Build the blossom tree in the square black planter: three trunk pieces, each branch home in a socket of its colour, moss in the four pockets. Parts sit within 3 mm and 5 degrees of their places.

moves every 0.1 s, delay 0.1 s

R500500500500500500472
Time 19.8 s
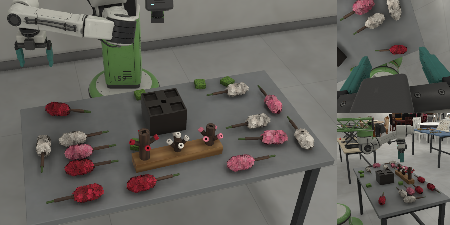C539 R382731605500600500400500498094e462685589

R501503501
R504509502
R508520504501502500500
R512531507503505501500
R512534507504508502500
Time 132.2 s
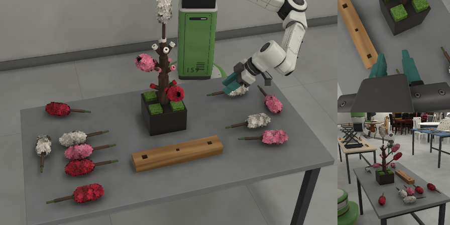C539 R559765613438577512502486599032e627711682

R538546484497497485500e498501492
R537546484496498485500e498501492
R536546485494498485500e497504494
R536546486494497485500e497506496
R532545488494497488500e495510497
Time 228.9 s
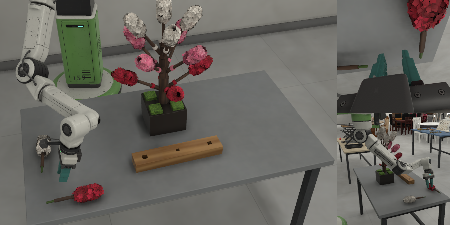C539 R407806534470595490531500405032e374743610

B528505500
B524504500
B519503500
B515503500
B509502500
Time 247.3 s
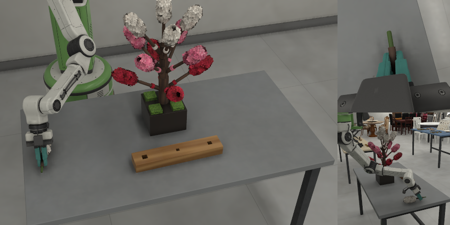C539 R381819563508587451401500484012e411751667

R500479500
R502467501499499502500
R503462502498497506500e512497508
R504464503496494510500e511502514
R503471504494492514500e506507520
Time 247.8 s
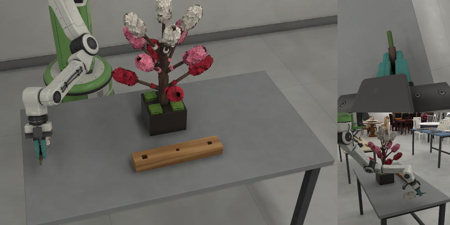C539 R382808564505586450402496482012e414751669

R503478505493491516500
R504479505493491517500
R504480506493491517500
R505479506493492516500
R506478508493492516500
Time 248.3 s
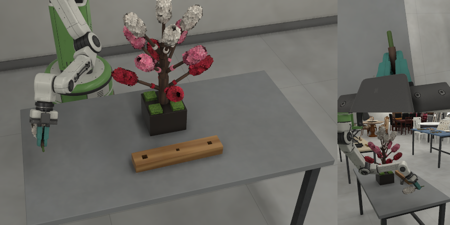C539 R384795566491579440411466469012e415756681

R507477509494492517500
R508475511494492517500e489512524
R509474512493492517500e487512524
R509472514493492517500
R510471515494492517500
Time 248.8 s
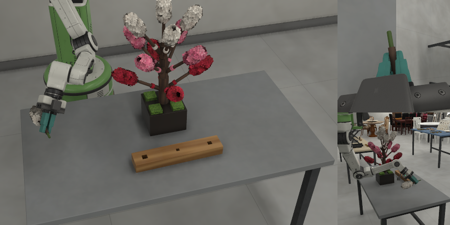C539 R388782572479567429430438463012e409763694

R511470517494492517500
R512469518494492517500
R513467520493493517500
R514465521493493517500e468509510
R515464523494493517500e465507505
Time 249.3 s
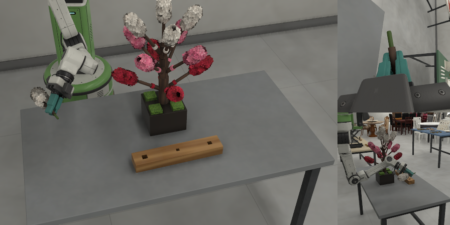C539 R394766581471550418458417464012e394769704

R516464525495493517500e461506497
R517463527494493518500
R518463528494493518500
R520462530494493518500
R522461531495493518500e493500497
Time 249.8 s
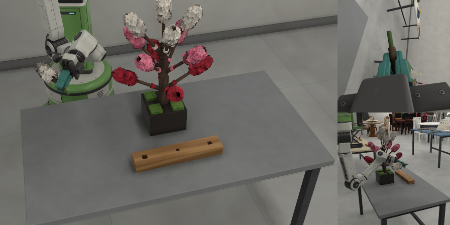C539 R403747594470530409491405471012e375772702

R523461532495494518500
R524461533494494518500
R525461534494494517500
R527462534494493517500
R530463534495493518500
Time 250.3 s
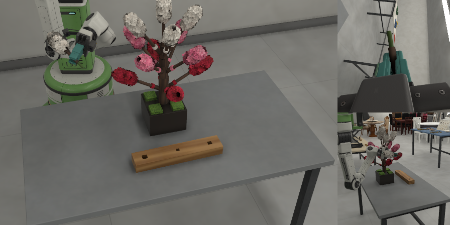C539 R415727611475512404525405481012e377772704

R531464534495493518500
R533466535494494518500
R534467535494494518500
R536470534495493518500e525494523
R537472533495493518500
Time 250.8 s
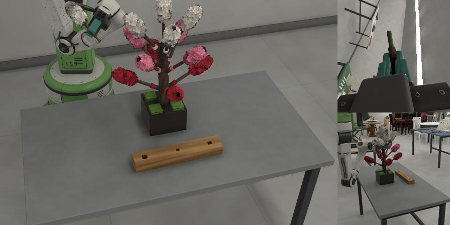C539 R433707631486495401558419496012e392770716

R539476531495493518500
R540479530496494518500
R541482528496493518500
R542485526496493519500
R542490523496493519500e514491517
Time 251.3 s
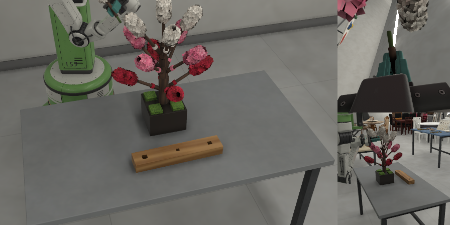C539 R452696645499486401579439508012e401766724

R542494520497493518500
R542499517497492518500
R540503513498492518500
R538508509498493518500
R536512505498493518500
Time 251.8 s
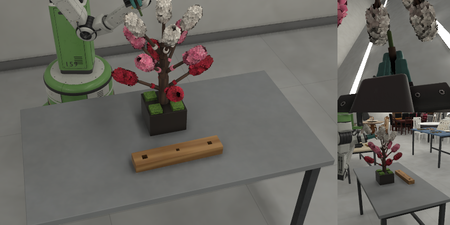C539 R473694655517484403593470521012e408762730

R532517500499492518500e502498503
R528521496500492518500e500500502
R524527491500492516500e497503497
R520531486500493513500e494505492
R512527486500496508500
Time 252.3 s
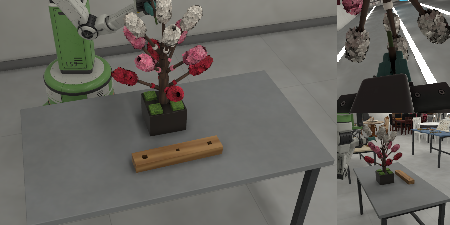C539 R490704655534490406594500534012e409762731

R506520489501498504500
R502511493
hold
hold
hold
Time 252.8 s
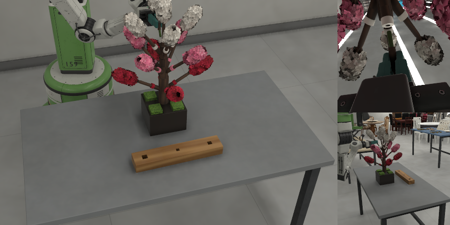C539 R493713650538493408592507538012e407763728

R501502498
R502506496499501500500
R502508495
R501508495
R500505497
R500503498
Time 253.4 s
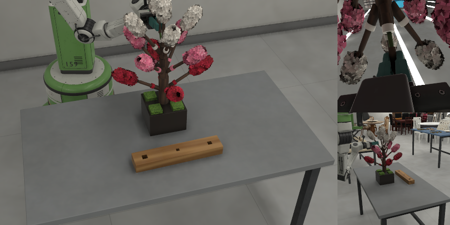C539 R494716648538492408593507537012e406764726

R500502499501500500500
hold
hold
R501506497
R502510494
R502512493501499501500
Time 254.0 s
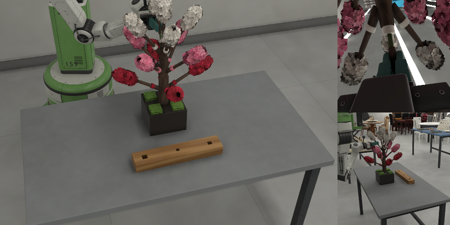C539 R494716648538492408593507537012e406764726

R502513493
R501513493
R501512494
hold
hold
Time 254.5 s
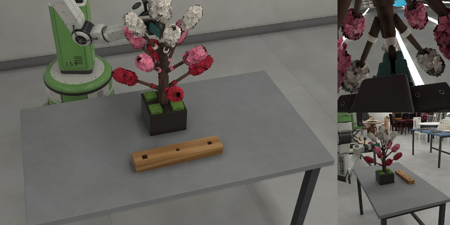C539 R495721645539491408592507538012e404765723

hold
R500502499
R500500499501501501520
R500499500
R500499500501500500500
hold
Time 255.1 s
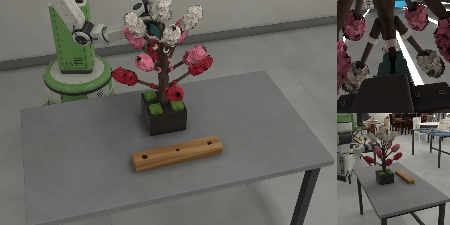C539 R495721645538492408592508537012e404765724

hold
hold
hold
hold
R494501515
R488501529
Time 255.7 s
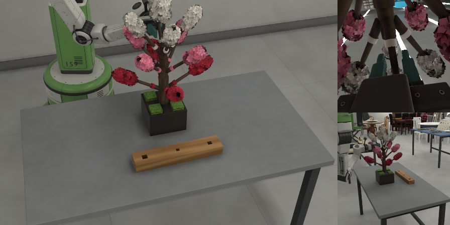C539 R495721645538493408592507538032e405765724

R486501535
R488502532e483505502
R489502530
R488501531
R486501536
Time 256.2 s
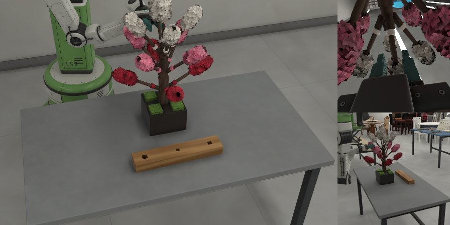C539 R489722660539493408592507538032e396768724

R484502542
R483502545
R484502545
R485501540
R487501535500500500540
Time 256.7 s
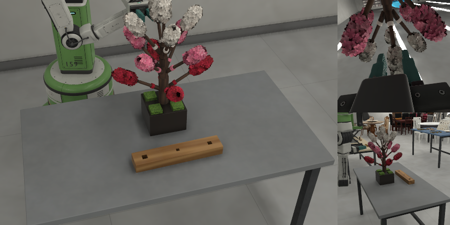C539 R481723682539493408592507538032e389770723

R488501532500500500540
R490501530500501500540
R493500519500501500540
R498500507500500500540
R500500501500500500540
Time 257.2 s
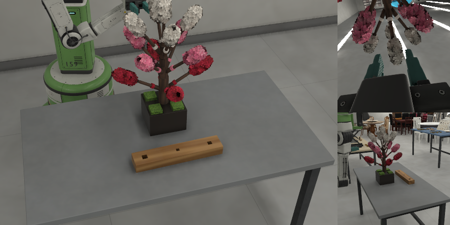C539 R475723697538492408592507538048e387770724

R500500500500500500537
hold
hold
hold
hold
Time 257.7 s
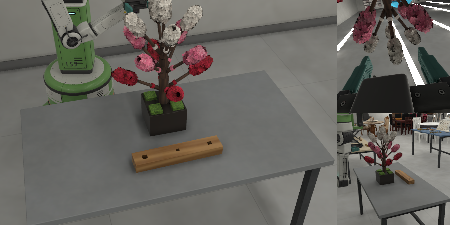C539 R475723697538492408592507538093e387770724

hold
hold
hold
hold
hold
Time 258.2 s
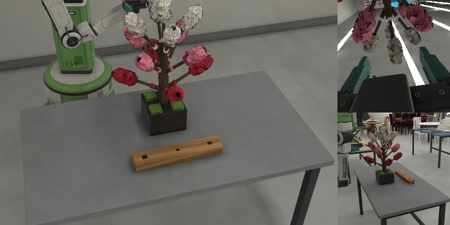C539 R475723697538492408592507538094e387770724

hold
hold
hold
hold
hold
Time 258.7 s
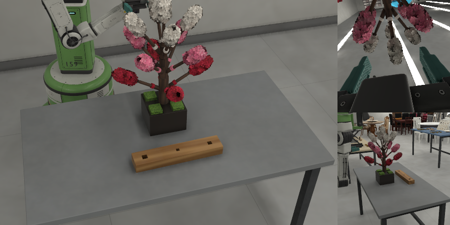C539 R475723697538492408592507538094e387770724

done
